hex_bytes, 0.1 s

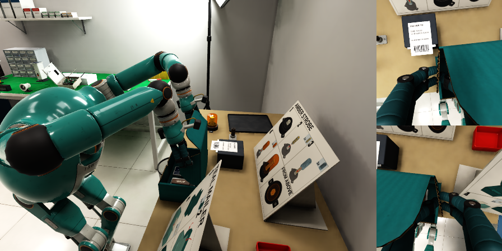R -13 423 549, 30 95 -1, -2 -1 -100, 0, tips 0 -6 145, 12 7 145, -12 9 147. L 25 432 770, 28 95 -9, -33 1 -94, 0, tips 0 5 145, 12 -9 146, -12 -9 146. Base. Camera 615, -1 48 88, 100 2 0

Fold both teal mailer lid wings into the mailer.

7FF7F27FF7F07FC846FFF80080080080080080080080080080480E80181E8007B1FF1800800800800800800800800800800800800
